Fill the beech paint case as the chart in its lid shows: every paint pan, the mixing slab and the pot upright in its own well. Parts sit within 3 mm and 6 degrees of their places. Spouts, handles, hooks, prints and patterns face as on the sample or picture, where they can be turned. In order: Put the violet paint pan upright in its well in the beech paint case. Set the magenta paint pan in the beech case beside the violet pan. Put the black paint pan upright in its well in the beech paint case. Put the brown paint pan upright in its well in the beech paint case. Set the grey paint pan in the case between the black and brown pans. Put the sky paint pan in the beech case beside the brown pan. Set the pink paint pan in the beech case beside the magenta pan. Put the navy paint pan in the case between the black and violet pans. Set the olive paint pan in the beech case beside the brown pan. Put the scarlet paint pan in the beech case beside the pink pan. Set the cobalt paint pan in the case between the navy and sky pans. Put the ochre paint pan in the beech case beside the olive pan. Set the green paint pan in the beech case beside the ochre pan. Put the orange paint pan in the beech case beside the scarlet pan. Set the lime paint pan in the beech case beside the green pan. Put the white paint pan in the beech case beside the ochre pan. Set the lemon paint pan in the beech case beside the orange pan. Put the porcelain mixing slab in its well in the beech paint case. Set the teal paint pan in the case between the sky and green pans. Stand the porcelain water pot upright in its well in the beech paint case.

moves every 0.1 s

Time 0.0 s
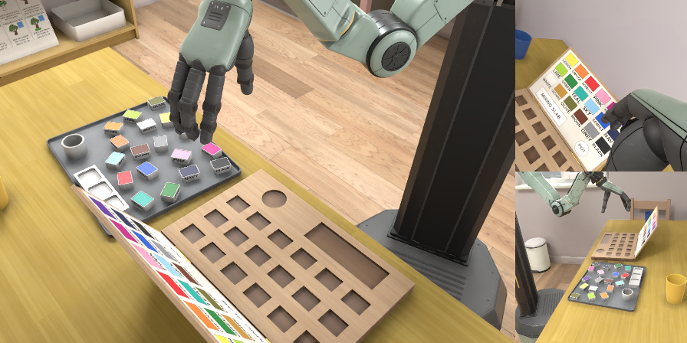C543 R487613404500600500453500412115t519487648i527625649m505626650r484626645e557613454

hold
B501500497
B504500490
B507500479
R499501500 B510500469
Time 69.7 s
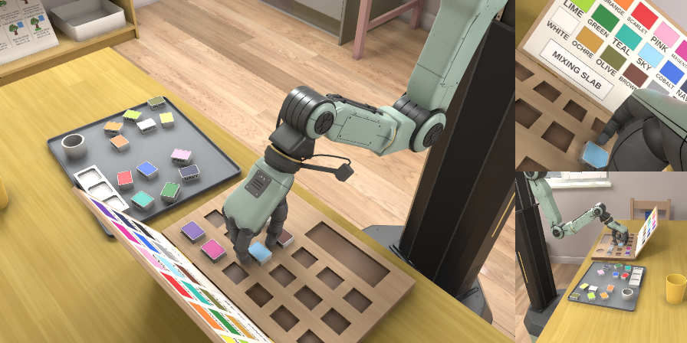C543 R500677385500600500425500434022t519527649i520584650m508553580r487550572e581658453

Rt500499499m500500507
Rm499501506r500499504
R500500500i500498500m499502505
R500496500i500497501m500500503r500500502
R499491501500499500500t500502501i500499501m500500502
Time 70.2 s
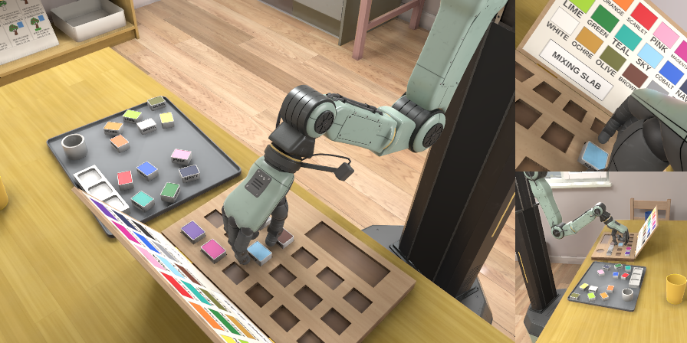C543 R500676385500600500425500434024t519526648i520586650m508552589r487549579e581658453

R495485508500497500500t500500501
R489483518500495500500t501505500i501496499m500501499r500500499
R482485529500493500500t500501500i500498500m500501500r500499500
R478489537500491500500
R476494540500491500500m500500501r500500501
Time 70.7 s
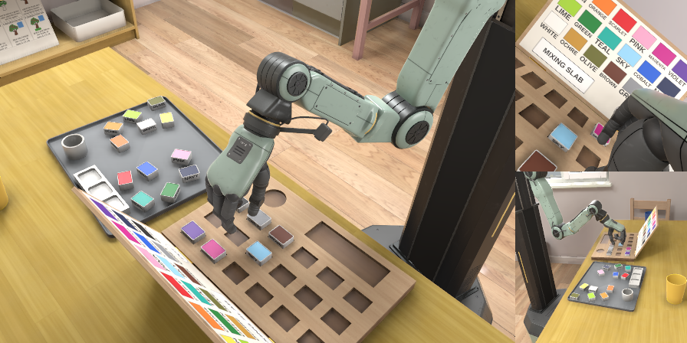C543 R491669399500600500434499425021t519528649i520585650m508553589r487548580e575657455

R475498541501491500500
R474499541501491500500
R475500541500491500500
R475500541500491500500
R475500541501491500500
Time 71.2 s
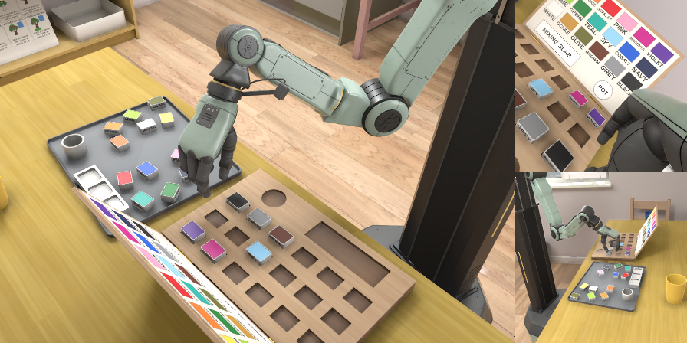C543 R477668422500600499448499414022t519528649i520585650m508552589r487548580e564654461

R475500541501491499500
R475501541500491500500
R475502541500491500500
R476503541501491500500
R477504538501491500500
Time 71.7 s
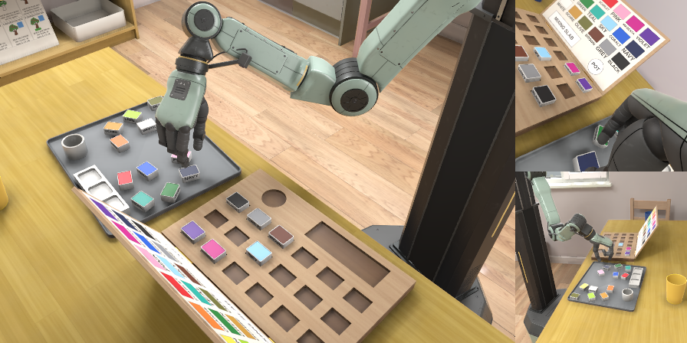C543 R465669442500600500463500407022t519528649i520585650m508552589r487548580e549647470

R479506534500492500500
R484508527500494500500
R489509519501496501500
R494506510501498501500
R498504503
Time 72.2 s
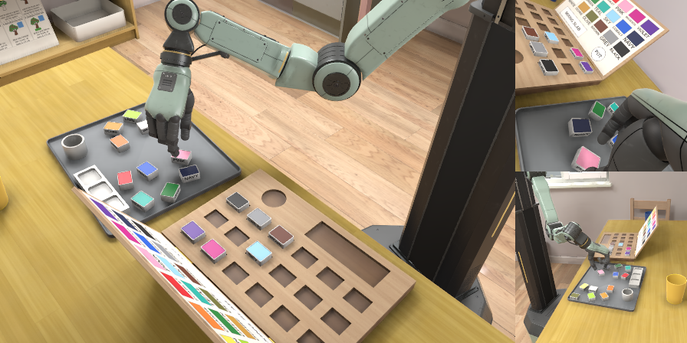C543 R457673455500600500473500404022t519528649i520585650m508552589r487548580e541642476

hold
hold
hold
R500506499
R500512499
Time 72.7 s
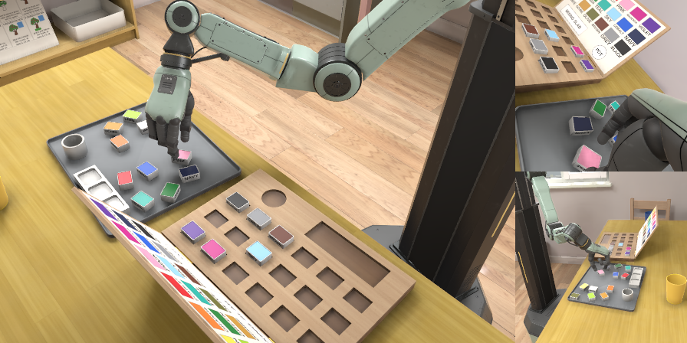C543 R457675455500600500473500404022t519528649i520585650m508552589r487548580e542642476

R501514499
R500512500
R500508500
R500504500
hold
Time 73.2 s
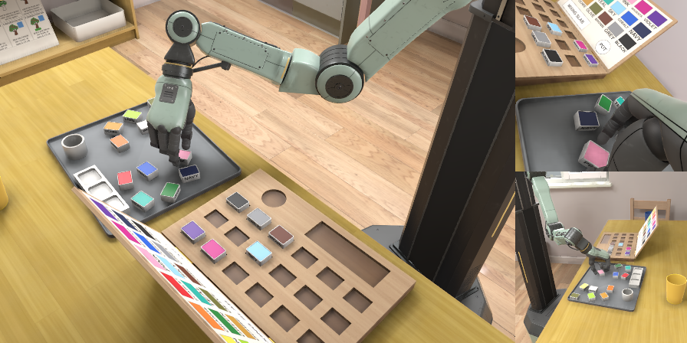C543 R457680455500600500473500404022t519528649i520585650m508552589r487548580e543643475

hold
R500500500t500502500i500497500
Rt500506500i500493500
Ri501493500
Rt500505500i501493500
Rt500505500
